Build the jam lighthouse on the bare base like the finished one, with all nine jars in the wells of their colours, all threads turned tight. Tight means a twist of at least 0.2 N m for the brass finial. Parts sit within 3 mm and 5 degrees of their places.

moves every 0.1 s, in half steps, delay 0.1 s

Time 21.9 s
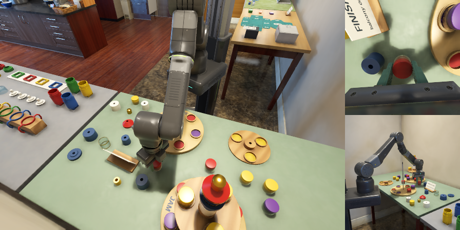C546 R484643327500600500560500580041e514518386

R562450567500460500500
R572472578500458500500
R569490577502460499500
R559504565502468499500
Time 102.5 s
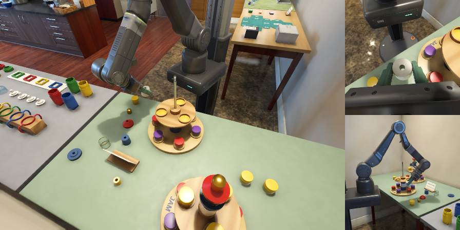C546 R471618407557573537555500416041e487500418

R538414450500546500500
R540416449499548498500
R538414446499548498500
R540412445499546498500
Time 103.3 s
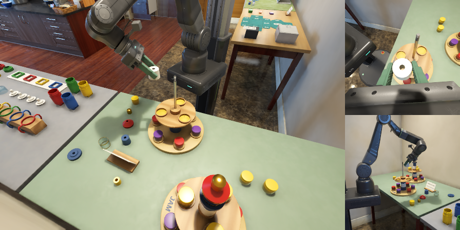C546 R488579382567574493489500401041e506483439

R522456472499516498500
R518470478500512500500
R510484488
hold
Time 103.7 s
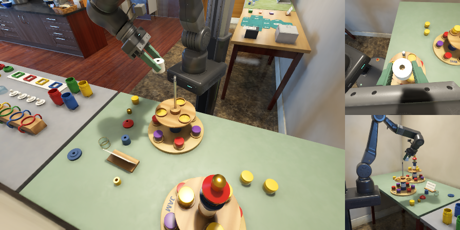C546 R492572377567573487480500402041e510481442

hold
R501500502
hold
hold
R501500502
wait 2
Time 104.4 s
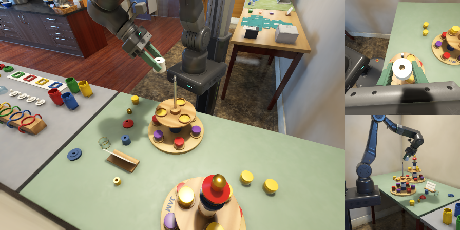C546 R492572377567573487480500402041e510481442

hold
R518500500
R534500497
R546502493
R549504491
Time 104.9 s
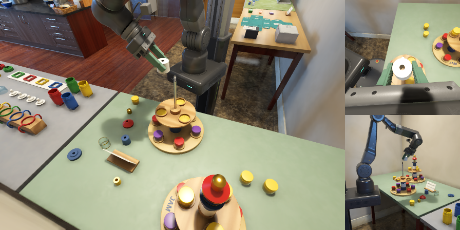C546 R499573376567573487480500402041e513481443

R545508491
R535512494
R519516497
R507518501
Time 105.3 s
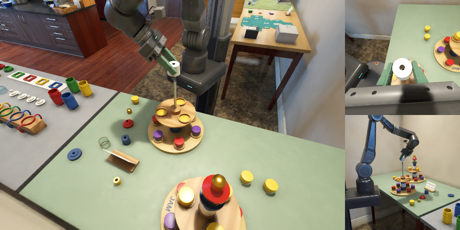C546 R505575375567573487480500402041e515480443

R501516502
R501512502
R501506502
hold
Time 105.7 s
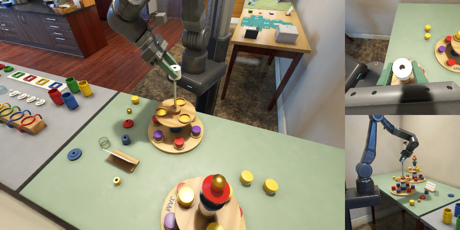C546 R505578375567573487480500402041e515481441

hold
R501522502
R501550502
R500574500
R499586503
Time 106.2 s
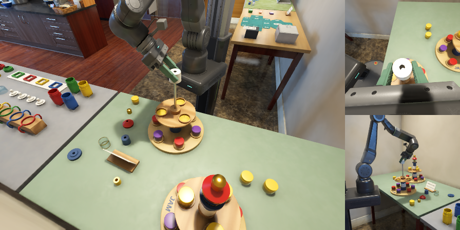C546 R505585375567573487480500402041e512483436

R501592502
R501588502
R501576502
R501560502
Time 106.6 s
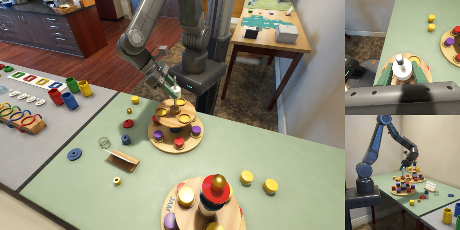C546 R505606375567573487480500402041e505489425

R501544502
R501534502
R501526502
R501518502
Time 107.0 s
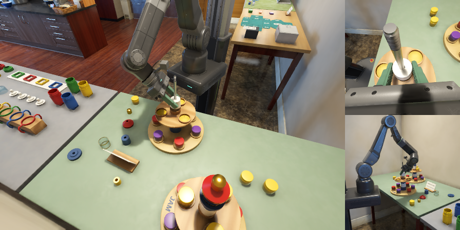C546 R505614375567573487480500402041e501493419

R501508502
hold
hold
R501500502500500500513
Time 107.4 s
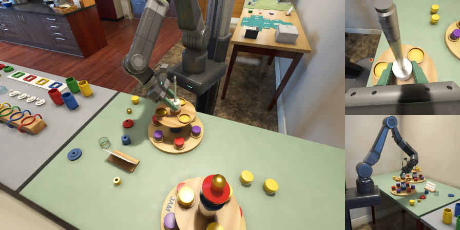C546 R505616375567573486480500402041e501493419

hold
hold
hold
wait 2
R493490504
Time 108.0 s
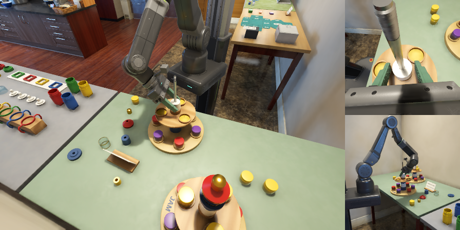C546 R505616375567573487480500402054e501494419

R481478507
R465470506500504500500
R446468504500508500500
R425484497500518500500
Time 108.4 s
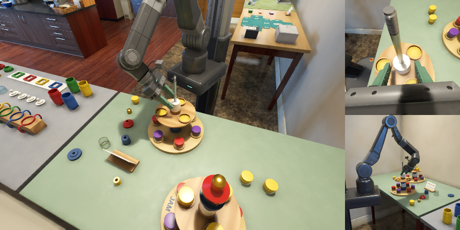C546 R498611375566573485477500403054e499492423

R411512486500534500500
R407534479500544500500
R412540479498546501500
R419538480498546501500
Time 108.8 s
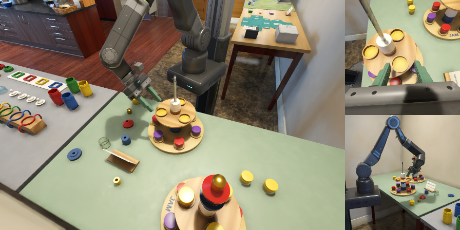C546 R478616371560573466451500413054e488497423

R424536482500546500500
R426536481500546500500
R425538479499548503500
R426544481501548502500
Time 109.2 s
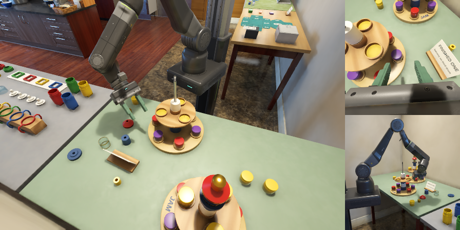C546 R462624367545573448424500435054e479502423

R426550481500546500500
R433552482498540501500
R446550484499534503500
R464546491501526502500
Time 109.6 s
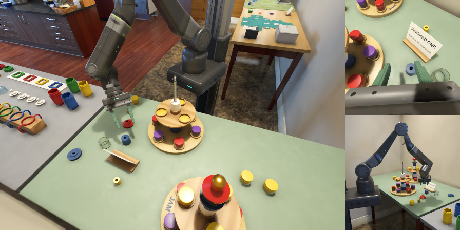C546 R447636363527573437408500460054e470509421

R482540495500518500500
R495528498500510500500
R500512500
hold
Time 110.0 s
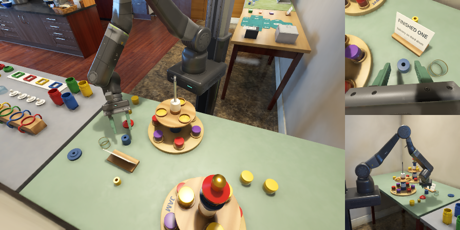C546 R444642362522573435405500469054e467513419

hold
hold
hold
R502496499
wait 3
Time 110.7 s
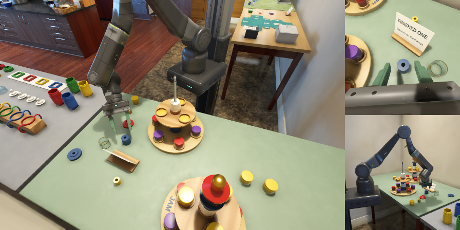C546 R444642362522573435405500468054e468513419

R504522494
R506544486
R508550480
R507540483
R505530488
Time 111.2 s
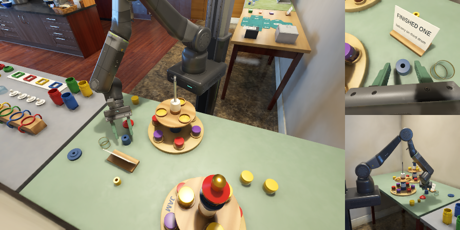C546 R446650358522573436405500468054e464520414

R504522494498500501473
R504512498
hold
hold
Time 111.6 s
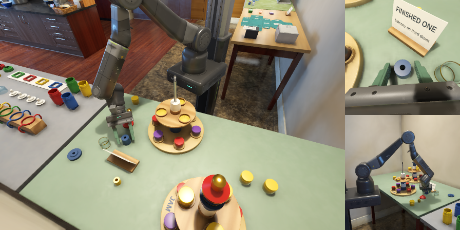C546 R446654357522573435405500468042e463523413

hold
hold
R500494500
R500480500
R503464501500498500500
